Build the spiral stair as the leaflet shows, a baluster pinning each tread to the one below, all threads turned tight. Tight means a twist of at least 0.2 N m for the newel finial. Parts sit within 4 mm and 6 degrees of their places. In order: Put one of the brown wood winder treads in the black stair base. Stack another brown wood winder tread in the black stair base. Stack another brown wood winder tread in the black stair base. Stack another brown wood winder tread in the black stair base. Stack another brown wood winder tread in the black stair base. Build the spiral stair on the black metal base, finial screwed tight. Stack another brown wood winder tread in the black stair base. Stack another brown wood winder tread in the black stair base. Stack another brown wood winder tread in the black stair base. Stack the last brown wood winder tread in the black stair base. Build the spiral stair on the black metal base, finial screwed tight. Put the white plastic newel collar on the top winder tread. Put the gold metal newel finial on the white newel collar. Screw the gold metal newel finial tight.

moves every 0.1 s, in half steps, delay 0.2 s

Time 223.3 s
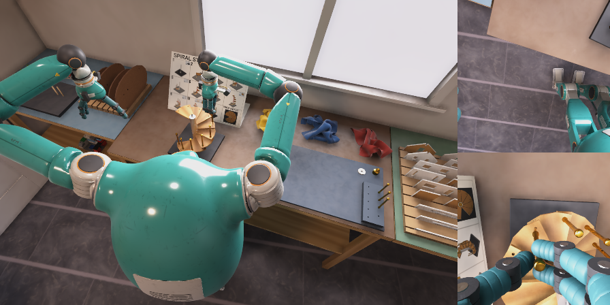C554 R479687440500600500469500405000t500492645i512506645m488506645e546637408 L384663412500600501600500494126t500575645i512426647m488426647e330623363

R498506501
R498510501
R498514501
R500512500
hold
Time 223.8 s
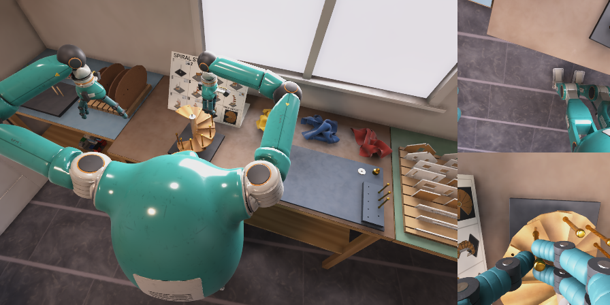C554 R479688440500600500469500405000t500492645i512506645m488506645e546638408 L384663412500600501600500494126t500575645i512426647m488426647e330623363

hold
hold
R501504504
R503510507
R503510507
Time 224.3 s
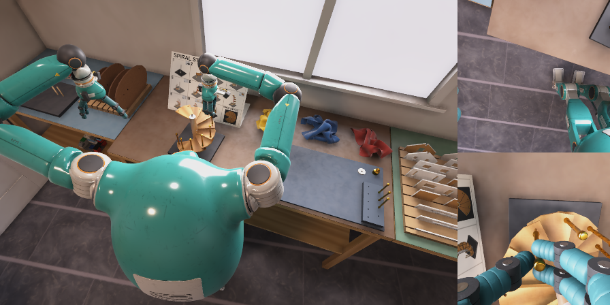C554 R479690440500600500469500405000t500492645i512506645m488506645e546639408 L384663412500600501600500494126t500575645i512426647m488426647e330623363

R500508504
R499508503
R500512500
R500512496
R501512491
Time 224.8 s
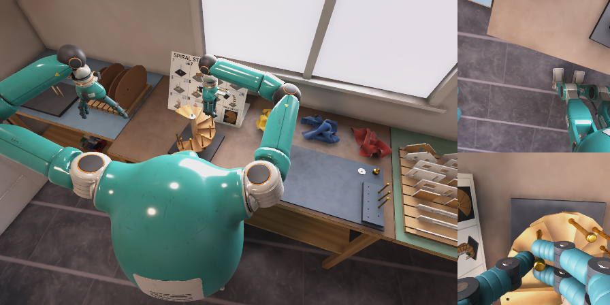C554 R479692441500600500469500405000t500492645i512506645m488506645e546640408 L384663412500600501600500494126t500575645i512426647m488426647e330623363

R503508490
R502502493
R500500494
R500500494
hold
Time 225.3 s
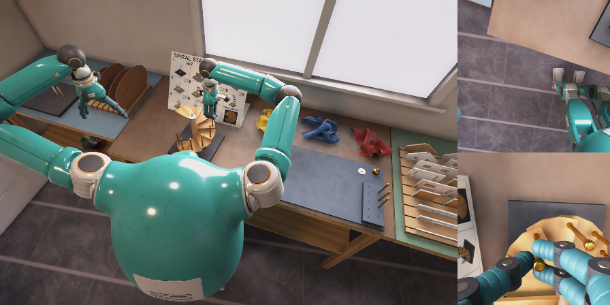C554 R479695440500600500469500405000t500492645i512506645m488506645e547642408 L384663412500600501600500494126t500575645i512426647m488426647e330623363

hold
hold
R500500504t500491500i500509501m500509501
R500502506t500488500i500512501m500512501
R500502504i500510501
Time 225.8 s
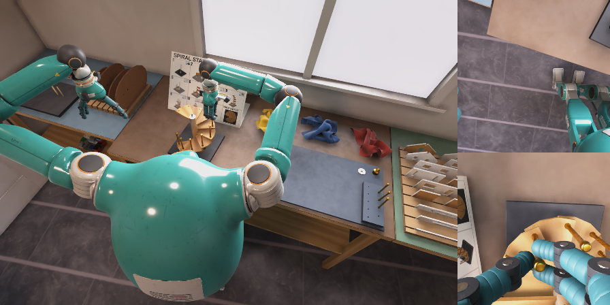C554 R479695439500600500469500405000t500492645i512506645m488506645e547642408 L384663412500600501600500494126t500575645i512426647m488426647e330623363

hold
hold
hold
R500480500e502482499
R502460499
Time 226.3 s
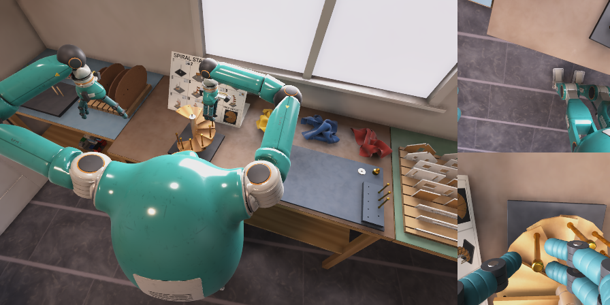C554 R479695440500600500469500405020t500481645i512518646m488518647e547642408 L384663412500600501600500494126t500575645i512426647m488426647e330623363

R507444497500502500500
R520440490500504500500
R547458477500512500500
R575484462500520500500
R601502450500526500500e599496446
